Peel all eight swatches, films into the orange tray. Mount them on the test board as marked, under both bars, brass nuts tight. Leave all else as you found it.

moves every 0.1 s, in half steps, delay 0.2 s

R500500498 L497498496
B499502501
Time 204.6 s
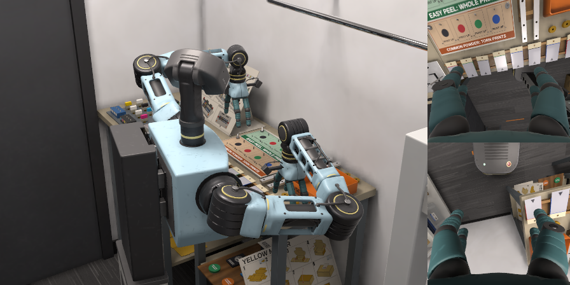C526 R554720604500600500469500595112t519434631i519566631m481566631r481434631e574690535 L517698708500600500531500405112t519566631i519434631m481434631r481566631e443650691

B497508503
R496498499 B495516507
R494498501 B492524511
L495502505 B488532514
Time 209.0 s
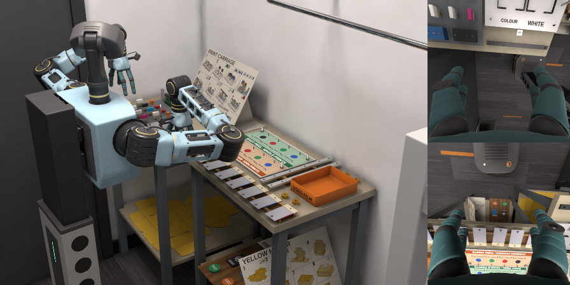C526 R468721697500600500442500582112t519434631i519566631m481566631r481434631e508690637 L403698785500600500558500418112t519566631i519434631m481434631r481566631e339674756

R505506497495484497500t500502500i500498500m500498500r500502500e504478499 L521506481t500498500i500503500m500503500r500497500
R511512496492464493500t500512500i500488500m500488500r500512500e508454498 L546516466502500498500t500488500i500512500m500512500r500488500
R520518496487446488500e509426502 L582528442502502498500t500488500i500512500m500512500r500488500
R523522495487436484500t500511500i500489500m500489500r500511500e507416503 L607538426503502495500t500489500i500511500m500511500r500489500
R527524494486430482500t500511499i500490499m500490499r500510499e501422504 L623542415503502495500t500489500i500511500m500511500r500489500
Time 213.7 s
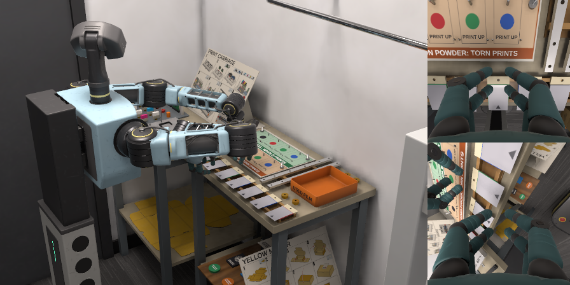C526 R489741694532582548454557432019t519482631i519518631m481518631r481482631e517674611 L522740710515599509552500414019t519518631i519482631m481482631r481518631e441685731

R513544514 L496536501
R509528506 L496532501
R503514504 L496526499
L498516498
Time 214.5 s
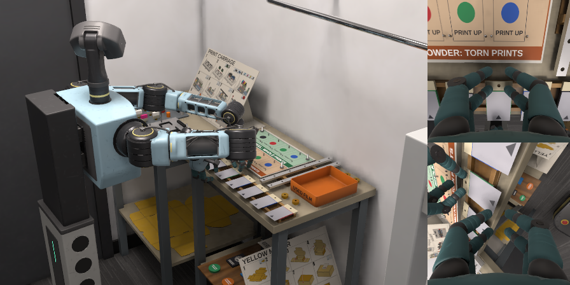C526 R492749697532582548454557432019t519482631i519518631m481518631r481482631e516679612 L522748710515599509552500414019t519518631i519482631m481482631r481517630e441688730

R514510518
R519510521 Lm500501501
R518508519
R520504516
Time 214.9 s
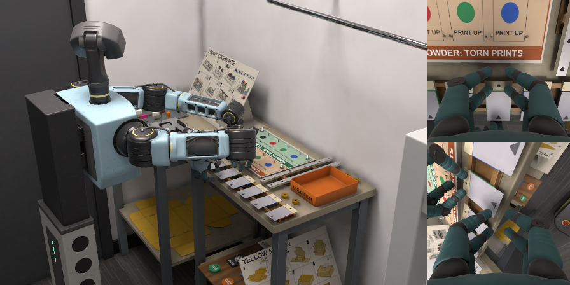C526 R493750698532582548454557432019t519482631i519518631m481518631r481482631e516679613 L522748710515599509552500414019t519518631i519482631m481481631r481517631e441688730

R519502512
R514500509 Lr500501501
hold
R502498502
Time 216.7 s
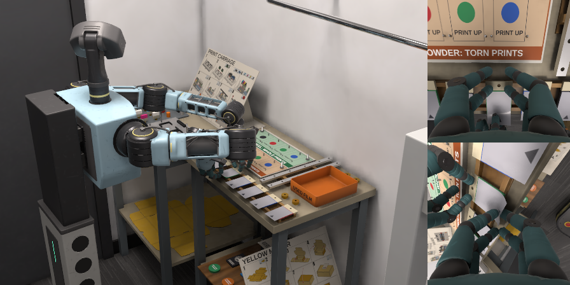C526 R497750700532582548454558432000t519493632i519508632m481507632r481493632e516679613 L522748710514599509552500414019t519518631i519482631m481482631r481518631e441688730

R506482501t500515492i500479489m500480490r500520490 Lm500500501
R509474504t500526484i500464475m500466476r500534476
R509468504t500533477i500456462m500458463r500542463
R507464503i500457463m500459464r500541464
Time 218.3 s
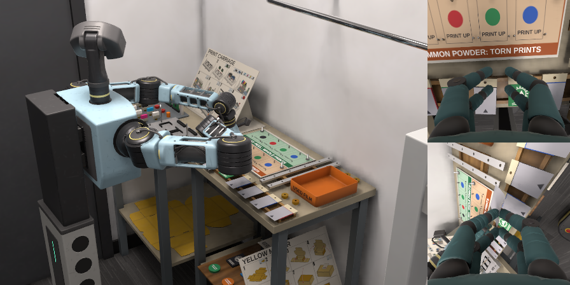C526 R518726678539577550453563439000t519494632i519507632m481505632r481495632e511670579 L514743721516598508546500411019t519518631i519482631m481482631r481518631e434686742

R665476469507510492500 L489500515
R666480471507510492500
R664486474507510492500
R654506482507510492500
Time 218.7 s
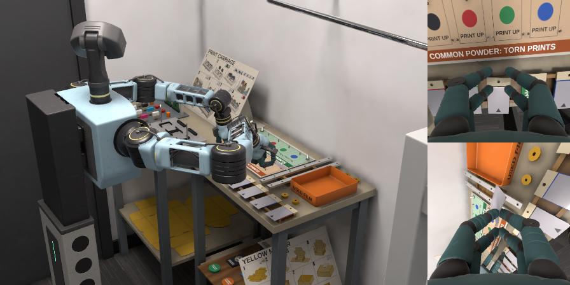C526 R546723673543574551451567444000t519494632i519507632m481505632r481495632e507672570 L511743726516598508544500410019t519518631i519482631m481482631r481518631e430686747

R638530494
R611558503503506495500e528510555
R588574510e530514563
R562572512
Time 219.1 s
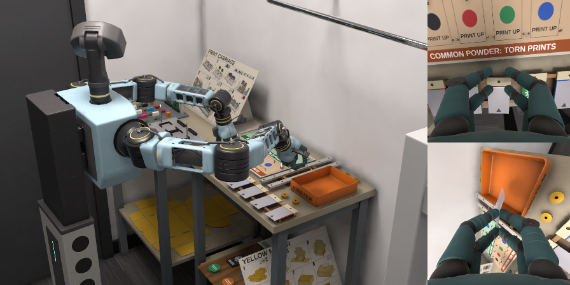C526 R573726671547572551451570448000t519494632i519507632m481505632r481495632e510673576 L511743726515598508544500410019t519518631i519482631m481482631r481518631e430686747

R541558512
R520536508
hold
hold
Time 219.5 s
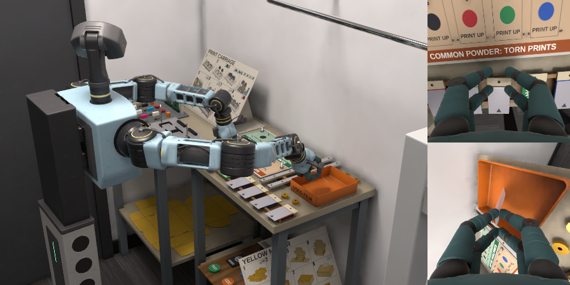C526 R582736672549571551451570449000t519494632i519507632m481505632r481495632e513675583 L511743726515598508544500410019t519518631i519482631m481482631r481518631e430686747

hold
hold
hold
hold
hold
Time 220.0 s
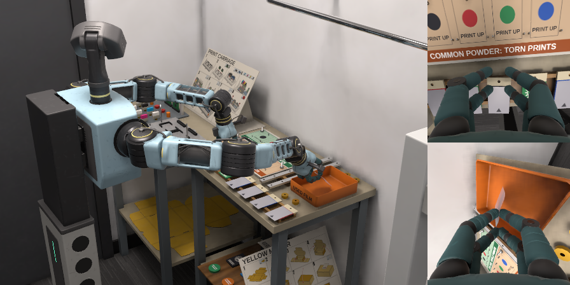C526 R583737673549571551451571449000t519494632i519507632m481505632r481495632e514675584 L511743726515598508544500410019t519518631i519482631m481482631r481518631e430686747

hold
Rt499529481i500460468m500463469r500537469 L498504500
R496496501t499514491i500477485m500480486r500520486 L498510500
Rt499495497i500501496m500504497r500496497 L498510500
R492494500t500488500i500511499m500513500r500487500
R473484489500498500500t500487500i500513499
R446474479498498500500t500491501i500511501
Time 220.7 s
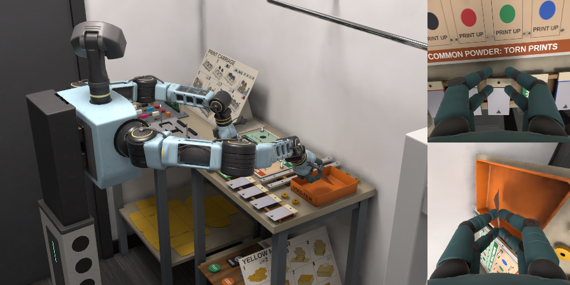C526 R582737673549571551451571449000t519492630i519507630m481507630r481493630e514675584 L511745726515599508544500410019t519518631i519482631m481482631r481518631e430687747

R405466477496496503500t500497500i500504500
R372466482495496505500i500501501m500502500r500498500 L496498499
R348476507495494505500t500501501
R339490532495494505500t500501500
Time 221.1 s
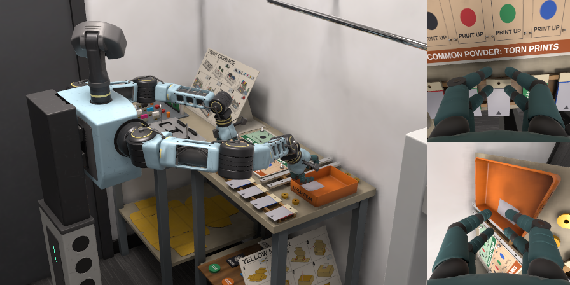C526 R576734670548571551451570448021t519481631i519518631m481517631r481483631e511674578 L511745726515599508544500410019t519518631i519482631m481482631r481518631e430687747

R337504553493494506500e507494513
R337512561493494506500i500499500e518492537
R338514565493494506500
R338514565495494505500
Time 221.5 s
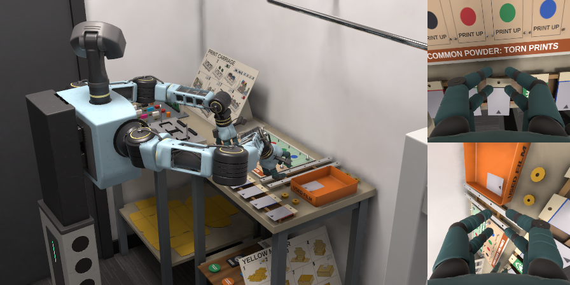C526 R548732674545574550451567444020t519482631i519519631m481518631r481482631e509674574 L511745726515599508544500410019t519518631i519482631m481482631r481518631e430687747

R339518569495494507500
R341522572495494507500
R347528581495492505500
R355534588495492505500
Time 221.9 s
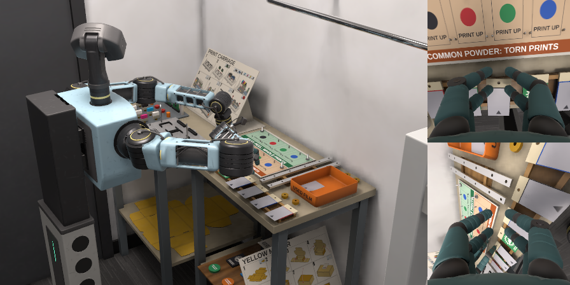C526 R521734684541577549451564441020t519482631i519518631m481518631r481482631e514673588 L511745726515598508544500410019t519518631i519482631m481482631r481518631e430688747

R363540598495494505500
R372546602495494505500
R386546600495494505500
R401544590497494505500
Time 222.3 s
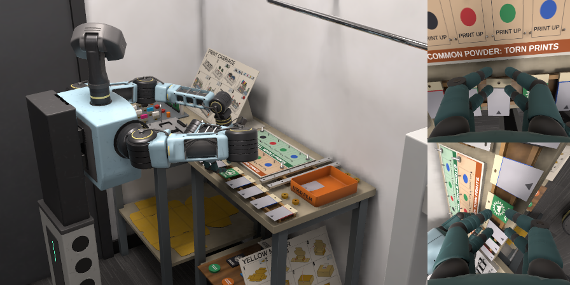C526 R498741699538580547451560437020t519482631i519518631m481518631r481482631e516677614 L511745726515599508544500410019t519518631i519482631m481482631r481518631e430688747

R423534571
R445524550498496502500
R469514529500498502500
hold
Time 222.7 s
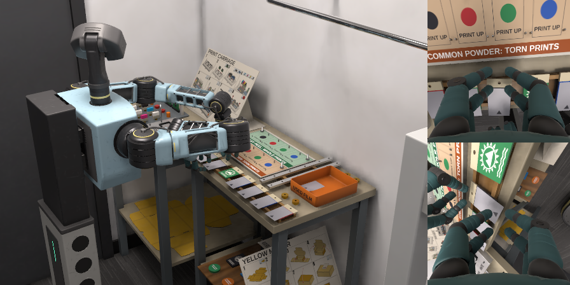C526 R483747712535582546451558434020t519482631i519518631m481518631r481482631e512681631 L511745726515599508544500410019t519518631i519482631m481482631r481518631e430688747

hold
hold
hold
hold
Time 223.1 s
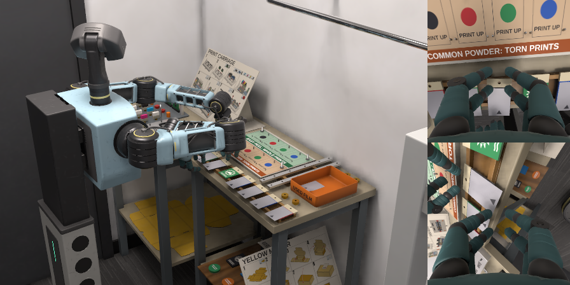C526 R479749716534582546451557434020t519482631i519518631m481518631r481482631e510683635 L511745726515598508544500410019t519518631i519482631m481482631r481518631e430688747

hold
R502500498
hold
hold
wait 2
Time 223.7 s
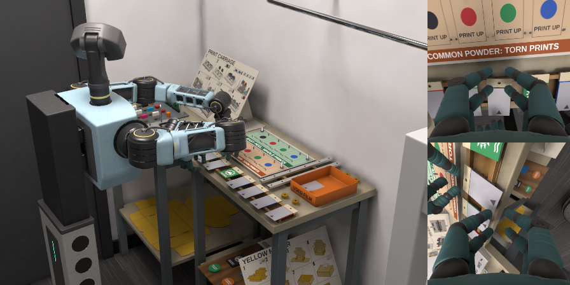C526 R480749715534582546452558434020t519482631i519518631m481518631r481482631e510683635 L511745726515598508544500410019t519518631i519482631m481482631r481518631e430688747

R505504505 L498508498
R515510513 L498516498
R520510516 L500522498
R522508516 L500522498
R521504512 L500516498500500498500
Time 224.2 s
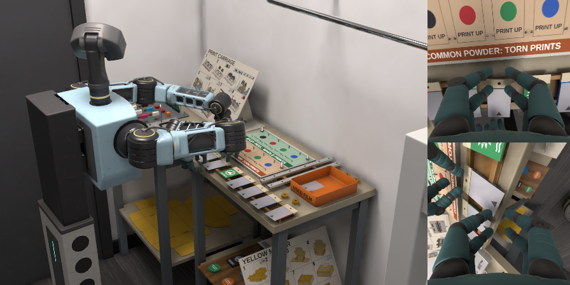C526 R482750717534582546451557434020t519482631i519518631m481518631r481482631e510684635 L511747726515599508544500410019t519518631i519482631m481482631r481518631e430689747

R520502510
R514500507
hold
R502498502 Lm500500501r500501501
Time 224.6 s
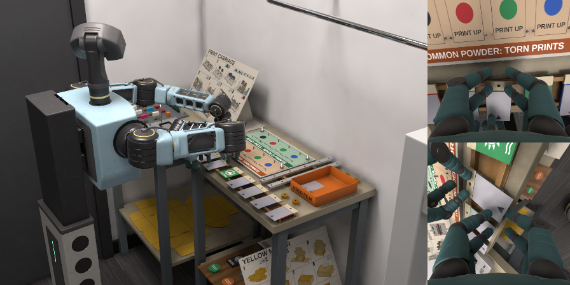C526 R485751719534582546451557434020t519482631i519518631m481518631r481482631e510684635 L511748726516598508544500410019t519518631i519482631m481482631r481518631e430689747

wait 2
R500498498t500504500i500494500m500494500r500505500
R499498496
Rt500504500i500494500r500505500 Lr500501501
R501496494t500504500i500494500m500494500r500506500
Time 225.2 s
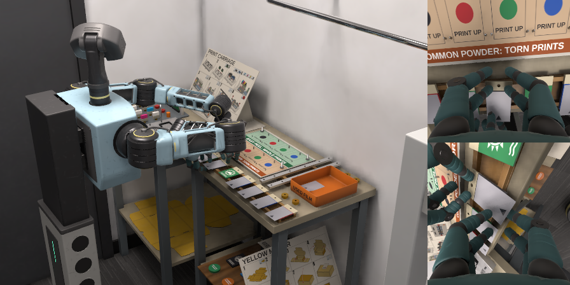C526 R485751719534582546452558434015t519484631i519515631m481516631r481484631e510684635 L511748726516598508544500410019t519518631i519482631m481482631r481518631e430689747

Rt500504500i500494500m500494500r500505500
R501496494t500504500i500494500m500494500r500506500
R499496496t500505500i500494500m500494500r500506500
R499496496t500505500i500494500m500494500r500506500
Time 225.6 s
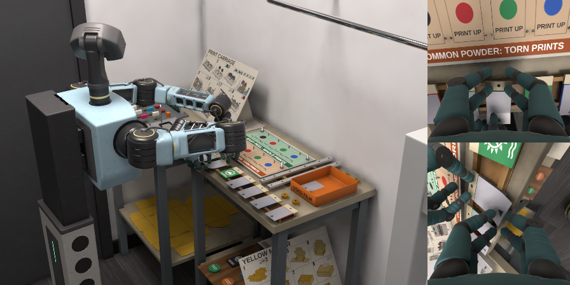C526 R486750719534582546452558434003t519489631i519509631m481509631r481490631e510683634 L511748726516598508544500410019t519518631i519482631m481482631r481518631e430689747

R499496496t500505500i500494500m500494500r500506500 Lr500502501
R501496494t500506499i500494499m500494499r500507499
R504490497t500508497i500488495m500489495r500511495 Lm500499501
R508482500t500520489i500471482m500472482r500528482
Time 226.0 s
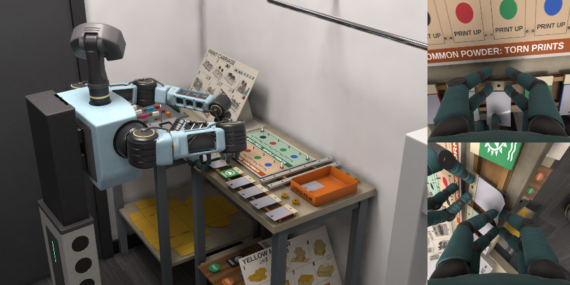C526 R486750718534582546452558434000t519491632i519506633m481506633r481493633e510683634 L511748726516598507544500410019t519518631i519482631m481482631r481518631e430689747

R509476502t500529481i500459467m500459467r500540468
R509472502t500532478i500456461m500457462r500542463
R506466501
R502458502
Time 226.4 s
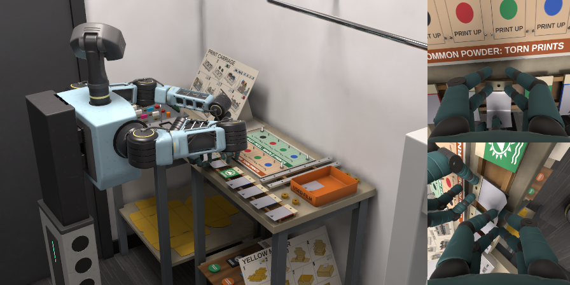C526 R487747718534582546452558434000t519492632i519505633m481504632r481495632e511681633 L511748726516598507544500410019t519518631i519482631m481482631r481518631e430689747

R499454496i500457462 L498508500
R498452490 L498504500
R498444472502502498500t500530480 L496490503
R502438451 L494474509r500502501
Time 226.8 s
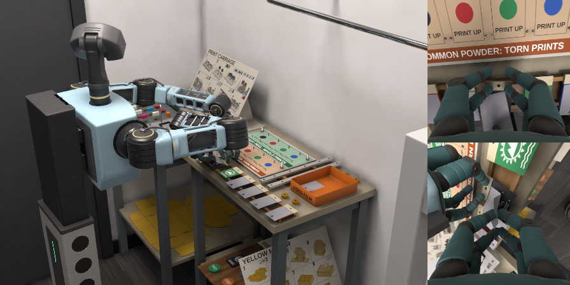C526 R487741718534582547451558434000t519493631i519505633m481504632r481495632e512678631 L511748726516598508544500410019t519518631i519482631m481482631r481518631e430689747

R524442419503504495500 L482468532500496500500r500502501
R551450395503506495500 L469470556500492500500r500500499
R584462386505506495500 L458484570500488500500m500500499r500499499
R608472391505506495500 L456492575500488500500
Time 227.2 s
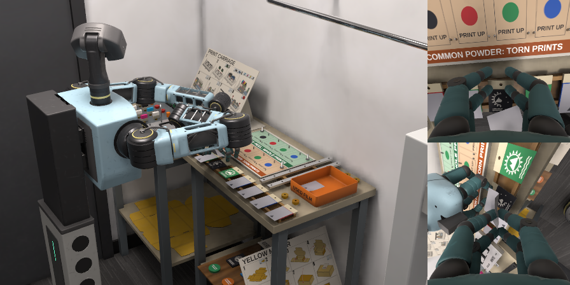C526 R489732712535581547452559435000t519493631i519505633m481504632r481495632e514674625 L510745728516598508545500410019t519518631i519482631m481481632r481519632e429688748

R628478408505506495500 L464498563500490500500
R640482426503508495500 L473500549
R648482438505508495500e478502386 L483500528
R652482444505506495500e475500409 L491500514
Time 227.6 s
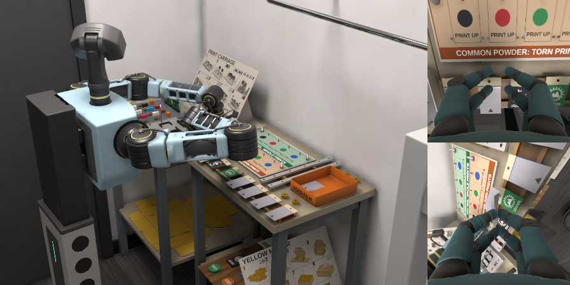C526 R508726693539578549451563439000t519493631i519505633m481504632r481495632e516673594 L503743740516598509551499414019t519518631i519482631m481482631r481518631e420687756

R654482445505506495500
R654482445505506495500
R654482447507506492500
R652482447507506492500 L498498500500498500500
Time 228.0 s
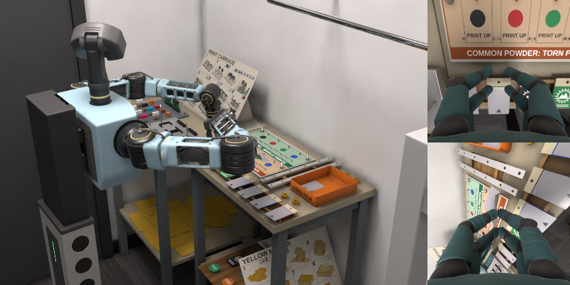C526 R533724684542576550451565442000t519493631i519505633m481504632r481495632e512673580 L502744743515598509551500414019t519518631i519482631m481482631r481518631e419687757

R653488449507508492500
R649494452
R637516463505506495500
R624538476503504495500
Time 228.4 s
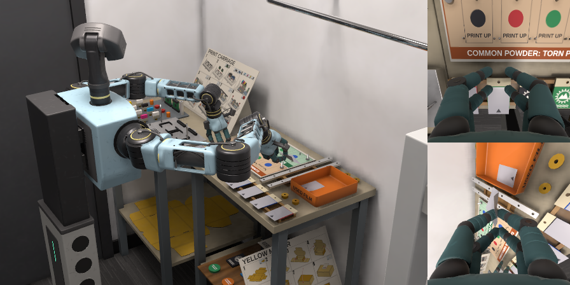C526 R559721676546573551451569446000t519493631i519505633m481504632r481495632e510674576 L502743743515598509552500414019t519518631i519482631m481482631r481518631e419687757

R601562493e521516549
R581574505e522518555
R555568511
R535554509
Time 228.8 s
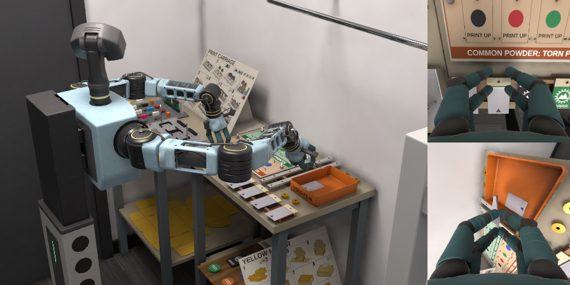C526 R580728673548571551451570448000t519493631i519506633m481504632r481495632e513676582 L502743743515598509552500414019t519518631i519482631m481482631r481518631e419687757

R516534507i500456461
R505516505
hold
hold
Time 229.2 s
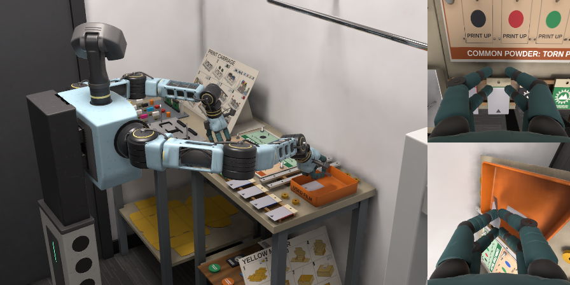C526 R586736674548571551451570448000t519494631i519506633m481504632r481495632e514679587 L502743743515598509552500414019t519518631i519482631m481482631r481518631e419687757

hold
hold
hold
hold
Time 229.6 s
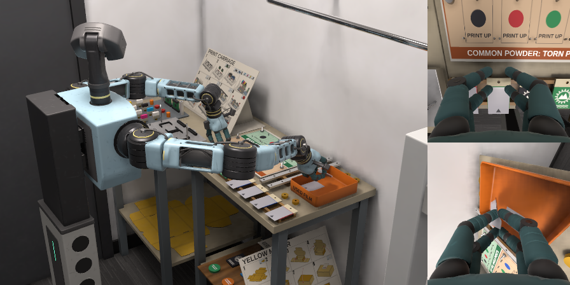C526 R587737675549571551451570448000t519494630i519506633m481504632r481495632e514679587 L502743743515598509552500414019t519518631i519482631m481482631r481518631e419687757

R495496503
hold
hold
R494498501
hold
